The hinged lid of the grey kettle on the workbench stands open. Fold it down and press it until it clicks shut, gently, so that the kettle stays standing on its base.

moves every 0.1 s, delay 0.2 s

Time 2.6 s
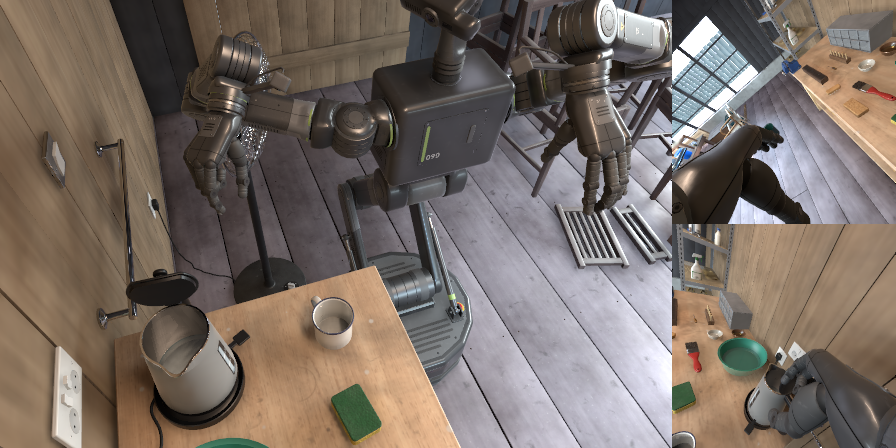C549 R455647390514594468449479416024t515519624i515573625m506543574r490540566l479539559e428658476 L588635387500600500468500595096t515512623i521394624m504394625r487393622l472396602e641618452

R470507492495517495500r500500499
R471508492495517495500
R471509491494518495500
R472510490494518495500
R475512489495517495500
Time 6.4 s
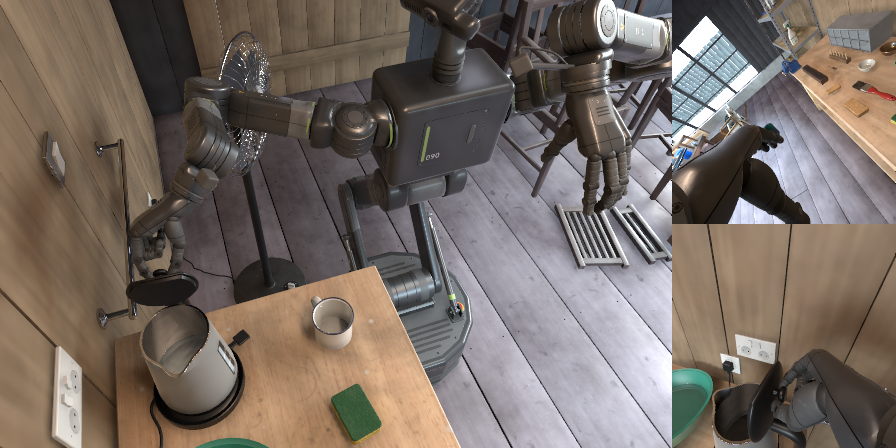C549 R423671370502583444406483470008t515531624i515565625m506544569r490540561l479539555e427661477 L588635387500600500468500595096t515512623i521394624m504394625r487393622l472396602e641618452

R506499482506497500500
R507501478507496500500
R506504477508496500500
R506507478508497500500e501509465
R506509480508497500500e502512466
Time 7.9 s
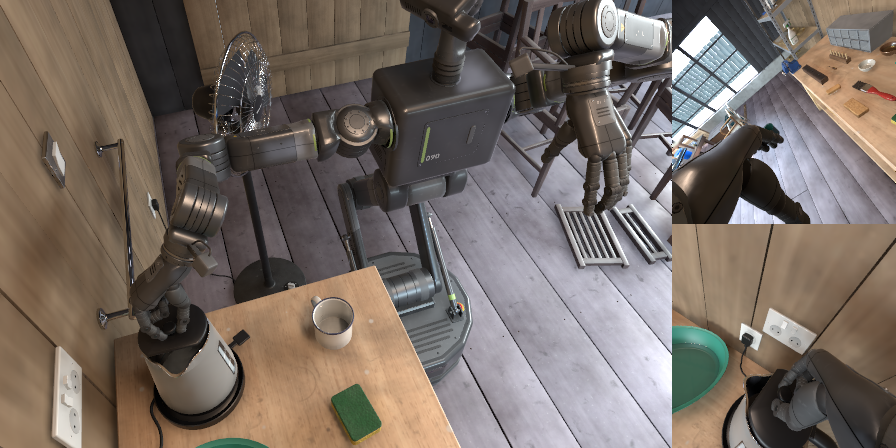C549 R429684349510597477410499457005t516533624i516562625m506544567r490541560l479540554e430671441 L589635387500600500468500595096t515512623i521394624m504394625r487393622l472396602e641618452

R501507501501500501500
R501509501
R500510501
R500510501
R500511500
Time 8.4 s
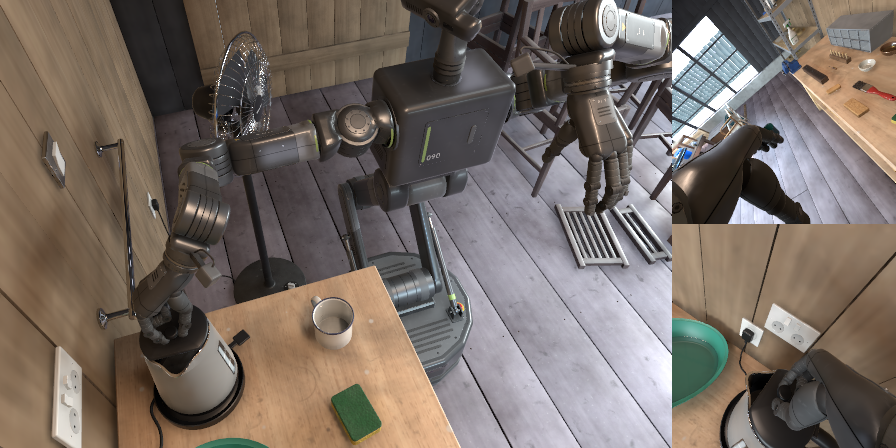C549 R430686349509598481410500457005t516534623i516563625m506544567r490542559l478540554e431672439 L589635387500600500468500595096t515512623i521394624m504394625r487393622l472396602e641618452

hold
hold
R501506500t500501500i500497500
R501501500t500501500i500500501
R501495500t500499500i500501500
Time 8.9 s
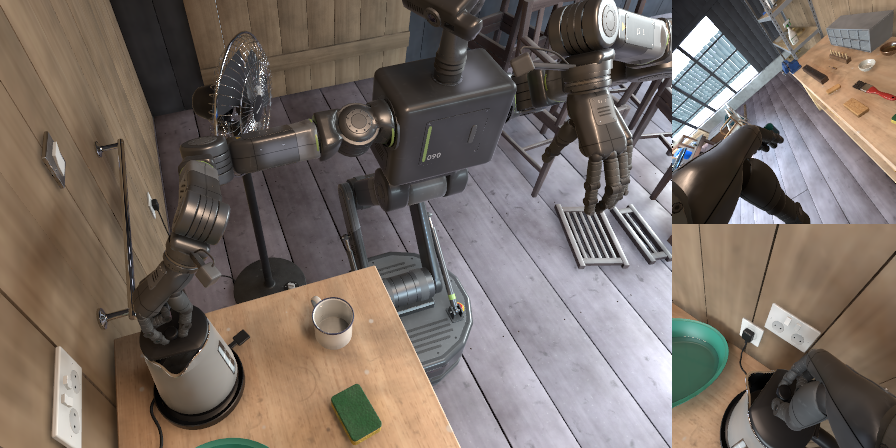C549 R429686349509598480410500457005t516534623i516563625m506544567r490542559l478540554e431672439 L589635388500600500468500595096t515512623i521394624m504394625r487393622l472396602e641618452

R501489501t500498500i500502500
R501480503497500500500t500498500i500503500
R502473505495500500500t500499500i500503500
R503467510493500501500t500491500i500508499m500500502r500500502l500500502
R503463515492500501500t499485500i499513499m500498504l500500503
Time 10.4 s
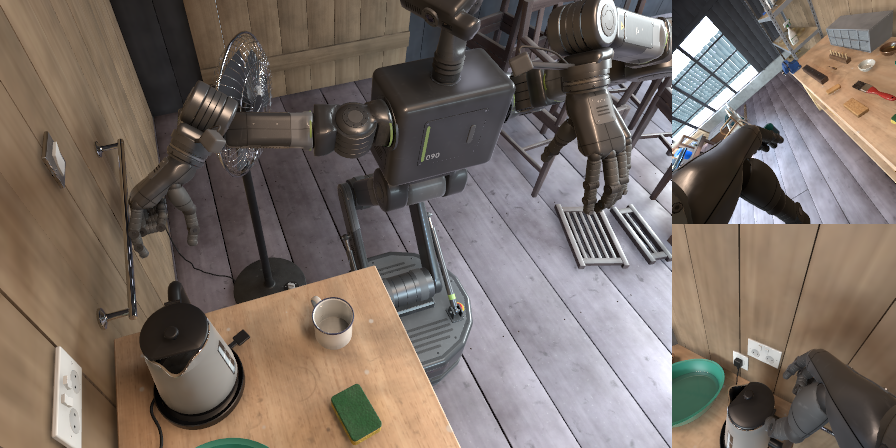C549 R431653372507589455410486459040t515509624i515584626m506544574r490542564l479540559e427665459 L589635388500600500468500595096t515512623i521394624m504394625r487393622l472396602e641618452

Rr500499501
hold
hold
hold
hold
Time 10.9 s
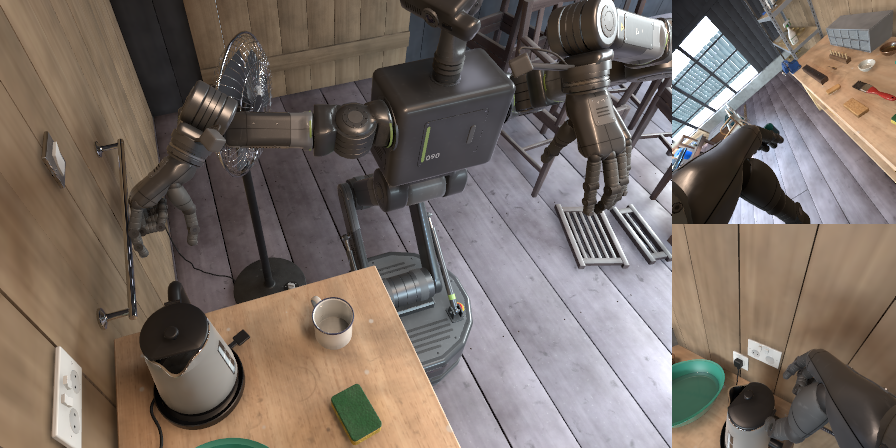C549 R431653372507589455410487459040t515509624i515584626m506544574r490540566l478539560e426665459 L588635387500600500468500595096t515512623i521394624m504394625r487393622l472396602e641618452

hold
hold
hold
hold
hold
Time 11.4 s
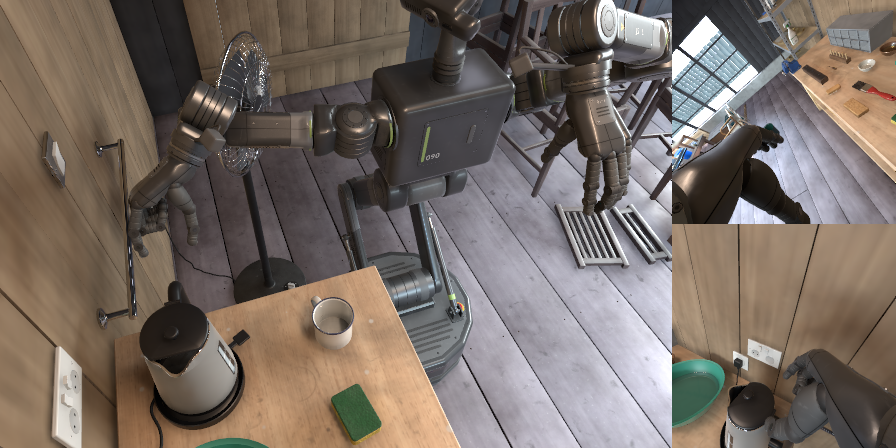C549 R431653372507589455410487459040t515509624i515584626m506544574r490540566l478539560e426665459 L588635387500600500468500595096t515512623i521394624m504394625r487393622l472396602e641618452

done
